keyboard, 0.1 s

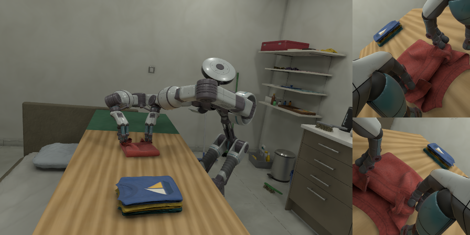R -282 498 1428, 3 100 -5, 55 -6 -83, 43, tips 22 26 153, 30 90 154, 5 90 154. L -125 501 1505, 0 100 -6, -2 6 100, 43, tips 22 -26 154, 30 -89 155, 6 -90 154. Base. Camera 551, 3 22 97, 99 -11 0

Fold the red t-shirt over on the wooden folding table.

R> d1 x1
